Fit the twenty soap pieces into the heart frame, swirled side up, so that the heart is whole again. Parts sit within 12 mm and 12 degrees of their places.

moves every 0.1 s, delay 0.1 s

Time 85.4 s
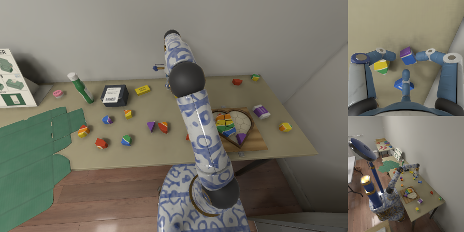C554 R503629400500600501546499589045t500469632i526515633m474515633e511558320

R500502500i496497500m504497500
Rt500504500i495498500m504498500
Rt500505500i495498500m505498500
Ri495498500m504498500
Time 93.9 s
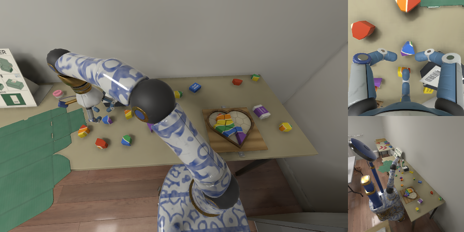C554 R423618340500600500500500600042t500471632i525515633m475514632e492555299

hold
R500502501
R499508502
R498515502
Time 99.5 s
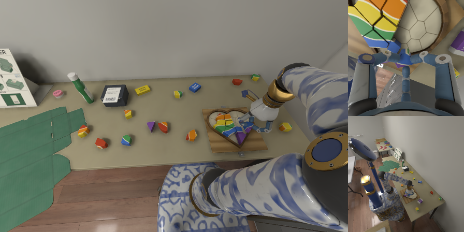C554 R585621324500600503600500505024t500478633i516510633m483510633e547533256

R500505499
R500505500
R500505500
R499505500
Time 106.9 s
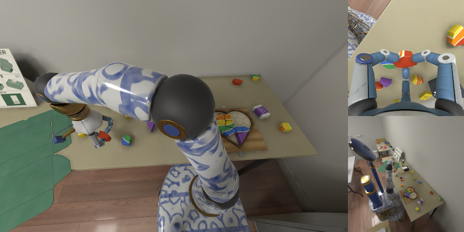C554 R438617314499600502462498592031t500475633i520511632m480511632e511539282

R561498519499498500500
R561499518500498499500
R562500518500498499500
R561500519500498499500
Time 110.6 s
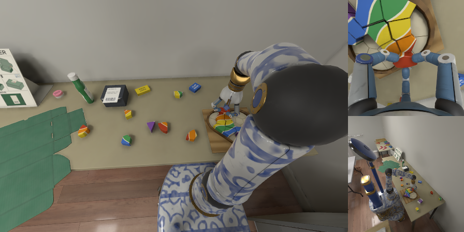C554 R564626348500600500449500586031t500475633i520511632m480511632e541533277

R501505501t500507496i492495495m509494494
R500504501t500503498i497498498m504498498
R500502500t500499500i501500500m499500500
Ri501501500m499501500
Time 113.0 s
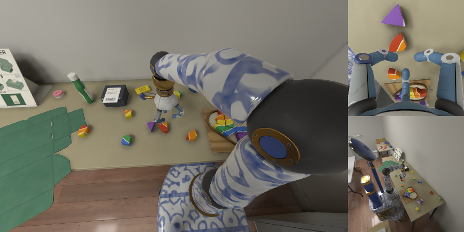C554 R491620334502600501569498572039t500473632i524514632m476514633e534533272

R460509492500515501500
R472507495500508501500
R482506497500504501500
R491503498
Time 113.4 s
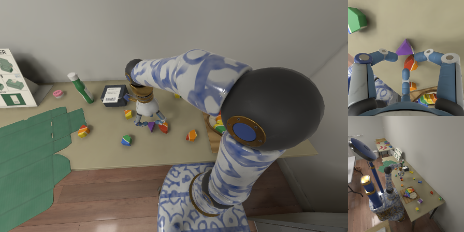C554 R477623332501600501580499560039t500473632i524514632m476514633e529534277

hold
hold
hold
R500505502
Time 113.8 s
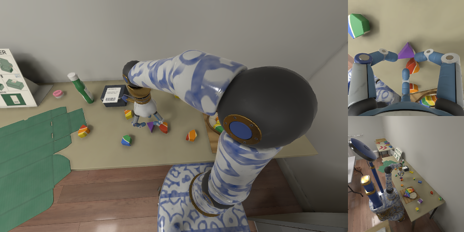C554 R477623332501600501580499560039t500473632i524514632m476514633e529534277

R501511503
R501514503
R500513501501500500500
R500511501
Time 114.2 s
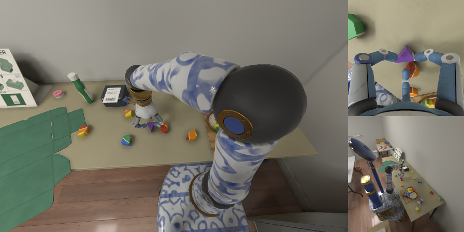C554 R477628333501600501580499560039t500473632i524514632m476514633e527534279

R500508500t500503500i498499500m502499500
R500505500t500505500i496498500m504498500
Ri496498500m504498500
Rt500503500i496498500m504498500
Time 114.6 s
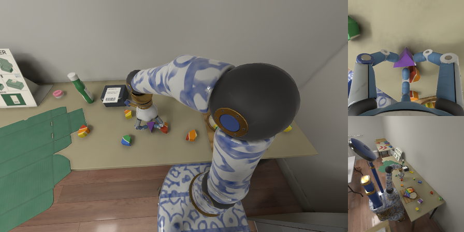C554 R477631333501600501580499560032t500477632i521512632m479512633e527534280

Rt500503500i496497500m504498500
Ri496497500m504498500
Rt500503500i496497500m504498500
Rt500503500i496498500m504498500
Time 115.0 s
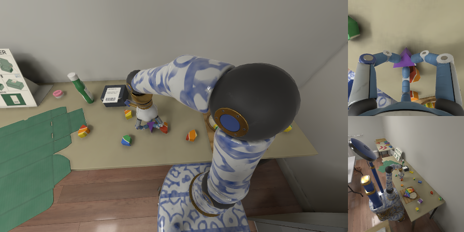C554 R477631333501600502580499560023t500480633i516509633m483510633e527534280

Rt500499500i499500500m501500500
Rt500502498i495498497m505497497
Rt500503497i494497496m506497496
R500499500t500503498i495497497m505497497
R501490500i495497496m506497496
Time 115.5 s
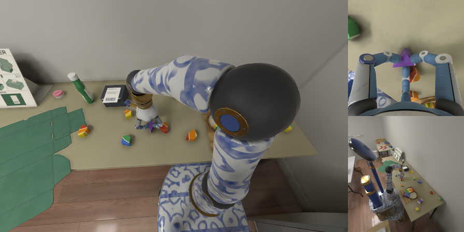C554 R477631333501600501580499560023t500480632i516509633m483509633e527534280

R503479500t500504498i494497496
R516469497500498501500i493496495m507496495
R532467494500497500500t500505497i492496495m508496495
R549478491500496500500
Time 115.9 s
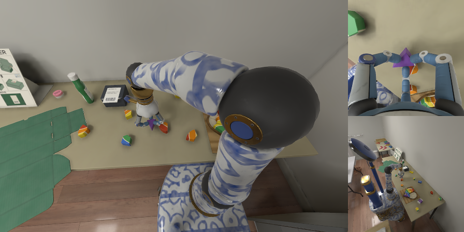C554 R482621332500600502578499562023t500480632i516509632m483509633e534533271

R560492490500494500500t500506496i491495494m510495494e531499467
R566498489500493500500e532502467
R566500489499493499500t500507496i490494494m511495493
R567500489499493499500t500508495i489494493m512494492
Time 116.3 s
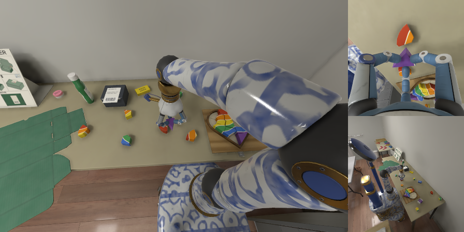C554 R508617327499600502573499569023t500480632i516509632m483509633e547533256

R567500488500493499500
R567500488500493498500
R566500488500493498500e517510475
R565501489500494498500e515510479
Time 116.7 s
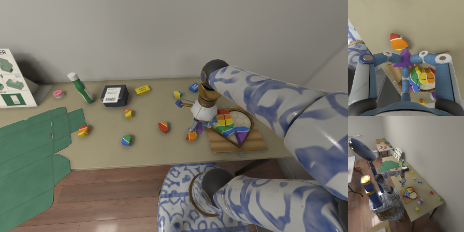C554 R537617322499600502565499576023t500480632i516509633m483509633e555537243

R565501489500494499500e510508483
R556502490499495498500e506505488
R547503492499496498500
R532506495500498498500
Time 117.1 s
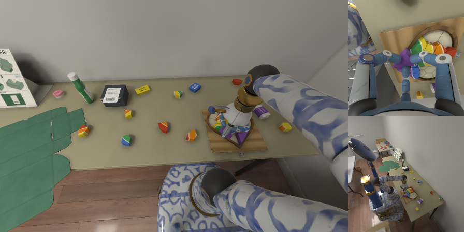C554 R562618317499600501558500581023t500480632i516509633m483509633e559540237

R520507497
R509505499
R503501500
hold
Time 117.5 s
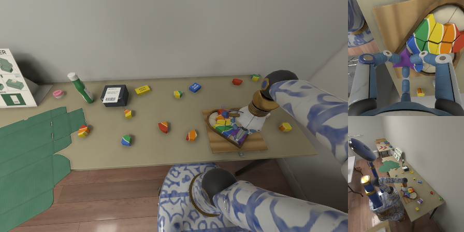C554 R570621315500600501557499582023t500480632i516509633m483509633e559540237

hold
R500500500
R500502499500499500500
R499504498499498500500
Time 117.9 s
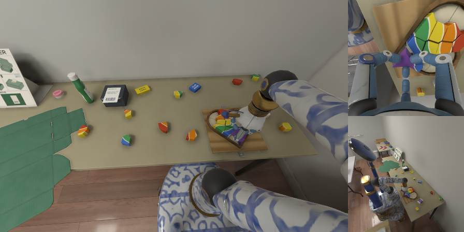C554 R570621315500600501557499582023t500480632i516509633m483509633e559540237

R499505498499498500500
R499505499
R500505500500499500500
R500506500i490493492
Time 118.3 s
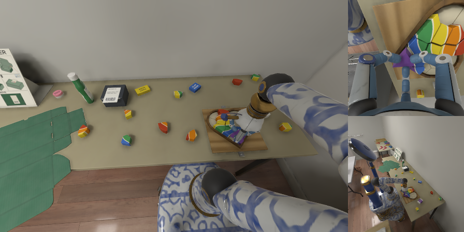C554 R570623315500600500555499584023t500480632i516509633m483509633e559540238

R501505501
R501505502
R501505502
R501505501
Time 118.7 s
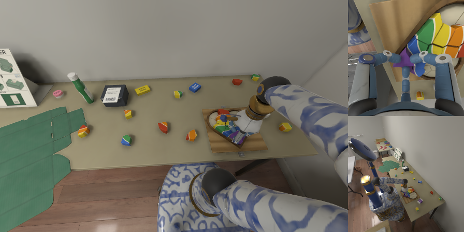C554 R570626315500600500555500584023t500480632i516509632m483509633e559539239

R501504501
R500505501
R500505500t500505497i494496496m507497495
R500503500t500501500i499500500m501500500
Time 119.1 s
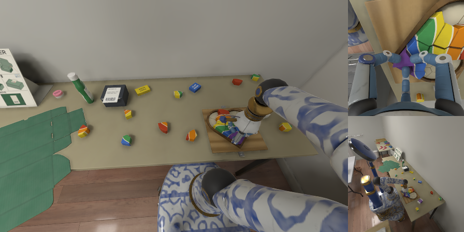C554 R570628315500600500555500584023t500480632i516509632m483509633e558539240

Rt500499500i501500500m499500500
Rt500498500i502501500m498501500
R500499500t500497500m497501500
Rt500497500i504503500m497502500
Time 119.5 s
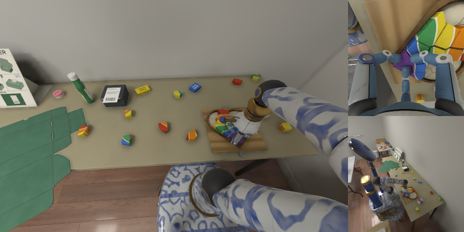C554 R570628316500600500555499584026t500478632i517510633m481510633e558539240

Ri503502500
hold
hold
R499489500t500496500i504502500m496503500e504502496
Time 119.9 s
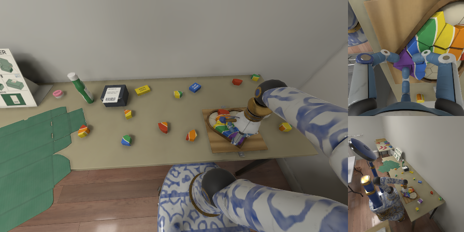C554 R570628315500600500555500584032t500476632i520512633m479511633e558539240

R495479501t500492501i508504500m493505500e504503493
R478477504500502500500i507504500e500502497
R458481509499504500500t500496500e496499503
R445489511499505500500e493495510
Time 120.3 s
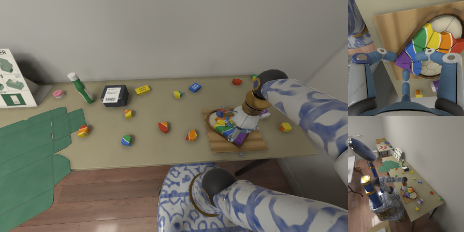C554 R561619318501600500557499582047t500469633i527515633m473516633e558539239

R437496511500507501500e490492516
R434500510500508501500e488491520
R433501510500508501500e486491524
R433501509500508501500e484492526
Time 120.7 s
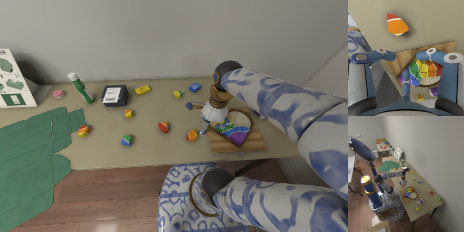C554 R533618322502600500566499575048t500468633i528516633m473516633e553536248

R433501508500508502500
R434501507500508502500
R433501506500509501500
R434501505500509501500
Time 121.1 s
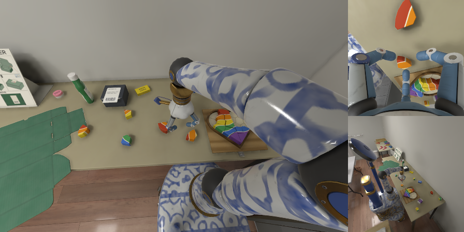C554 R504618326502600500575498566048t500468633i528516633m473516633e543533261

R434501504500508502500
R433501504501508502500
R433502503501508501500
R434502501500508501500
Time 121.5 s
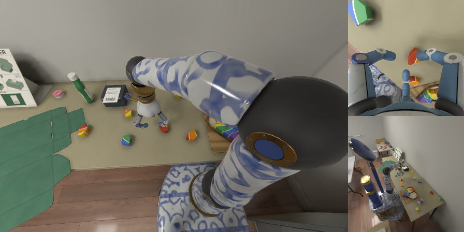C554 R475618328502600501583498556048t500468633i528516633m473516633e530533275

R434501501500509501500
R433501501500509501500
R434502499501508501500
R434502498501508501500
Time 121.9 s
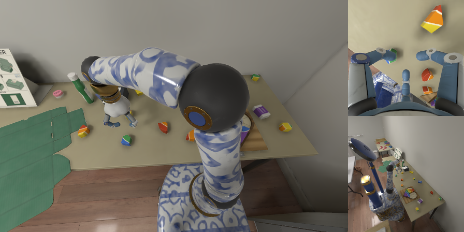C554 R442618328501600500590498544048t500468633i528516633m473516633e512540287

R433502497501508501500
R433502497500508501500
R436502496501507501500
R444503496501505501500
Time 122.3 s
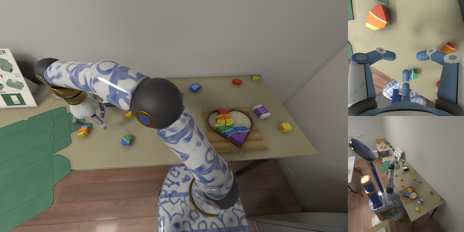C554 R417618327501600500594499534048t500468633i528516633m473516633e489554294

R453503496
R466502497501501501500
R477502498
R489501500
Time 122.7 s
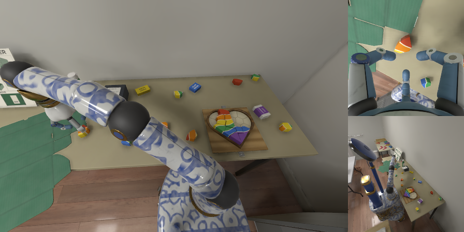C554 R401618325501600501595499531048t500468633i528516633m473516633e474571295

hold
hold
R499507502
R499515505500501501500
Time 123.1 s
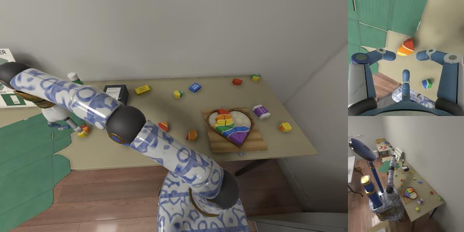C554 R400620326500600501595499532048t500468633i528516633m473516633e473572295

R500520505
R500520503
R500517502
R500511501t500502500i498499500m502499500
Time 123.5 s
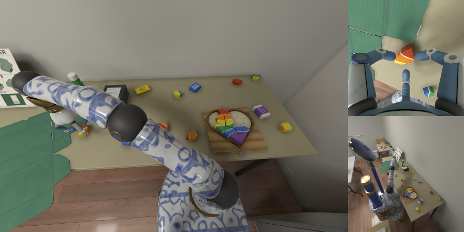C554 R400628327500600501595500531048t500468633i528516633m473516633e474571296

R500506501t500504500i496498500m504497500
Ri495498500m504497500
Ri495498500m505497500
Rt500506500i496497500m505497500
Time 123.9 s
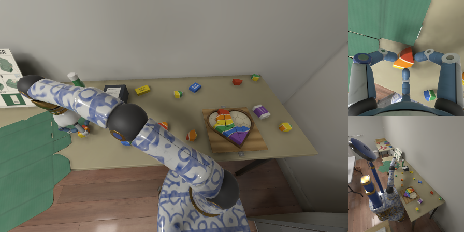C554 R400630327500600501595500531039t500472633i523514633m477513633e474571296

Ri496497500m505497500
Ri496497500m505497500
Rt500499499i499499499m501499499
Rt500502498i495497497m506496496
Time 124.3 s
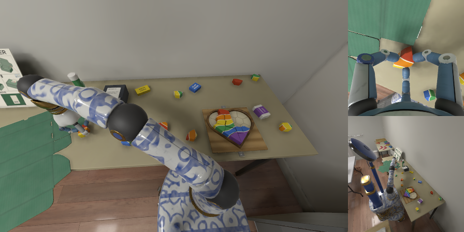C554 R400630327500600501595500531032t500475633i521512633m480512634e474571296

Rt500506496i490495494m510494493
Rt500509495i488494493m512493492
R500498500
R500490500
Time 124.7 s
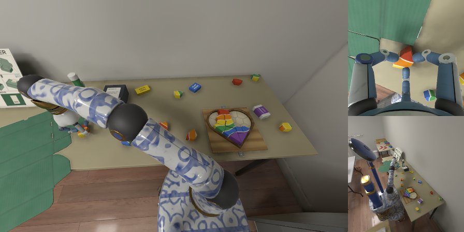C554 R400629327500600501595500531032t500475632i521512633m480512633e474571296

R503479500
R516470501
R532467503
R548476505
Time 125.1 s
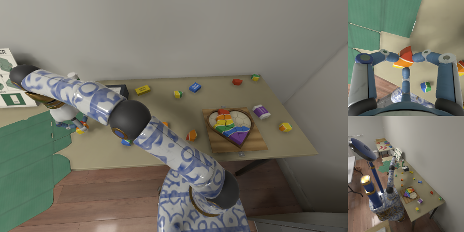C554 R407618328499600501595500531032t500475632i521512633m480512633e481563295

R560490506
R565497506
R565499506
R566499506
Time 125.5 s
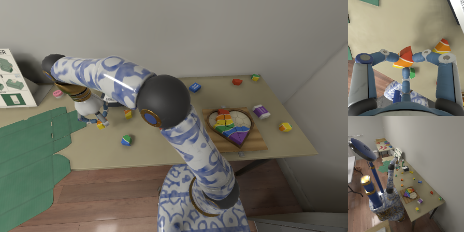C554 R434616330499600502595500531032t500475632i521512633m480512633e504544290

R565499506499499500500
R565499506
R566499506m511491492
R565499506
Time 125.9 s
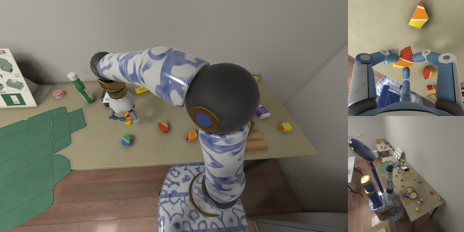C554 R463617332498600501595501532032t500475632i521512633m480512633e523535281

R565499507500499499500
R565499507
R565499507
R566499507
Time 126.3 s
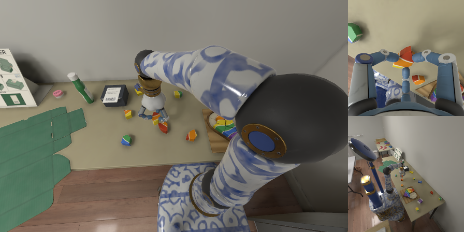C554 R492617335499600501594501533032t500475633i521512633m480512633e536532270

R566499507500499499500
R566499507
R565499508
R566499508
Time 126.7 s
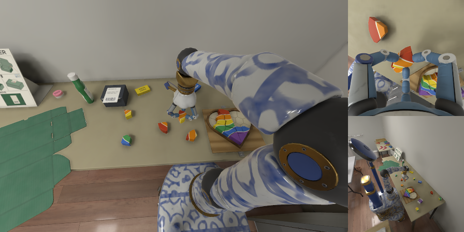C554 R521617337498600501594501534032t500475633i521512633m480512633e542532262

R564500507
R556501506500499499500
R545502505
R532505504
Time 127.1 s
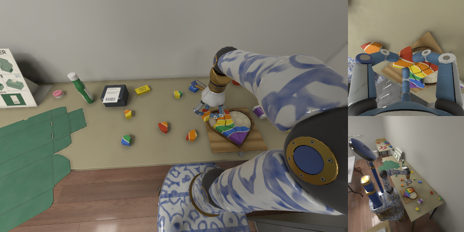C554 R545618339498600501594502534032t500475633i521512633m480512633e544533261

R520507504
R510504502
R503501501
R500500500501500499500
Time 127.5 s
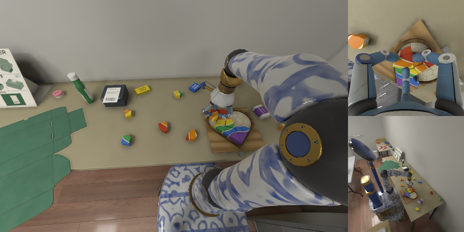C554 R550620340499600501594501534032t500475633i521512633m480512633e543532263

hold
R500499500
hold
R500501499
R500503497501500499500i489493493m511490492
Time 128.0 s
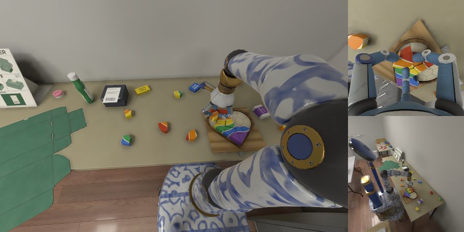C554 R550620339500600501594500534032t500475633i521512633m480512633e544533262

R500504496502499499500e506501493
R499505497
R500505499
R500505500500500499500
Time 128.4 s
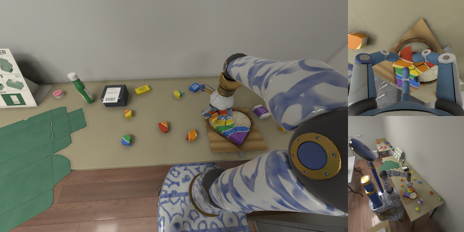C554 R550622338500600503594499535032t500474633i521511633m480511633e545533261

R501505500
R502505500
R502505500
R502505500
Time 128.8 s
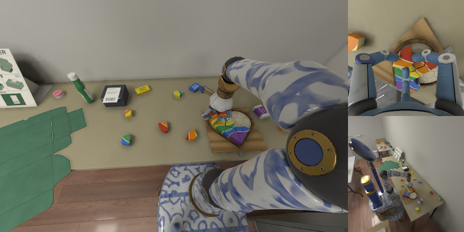C554 R551624338501600503593498535032t500474633i521511633m480511633e545533262

R502505500
R501505500
R500504500
R500503500
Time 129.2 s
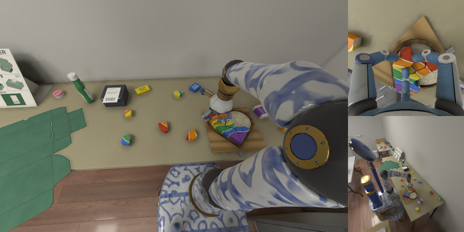C554 R551627338501600503593498535032t500474633i521511633m480511633e544533263

R499502500t500505497i493496496m507494495
R499502500t500501499i499499499m501499499
R500501500t500499500i501500500m499500500
Rt500498500i502501500m499501500
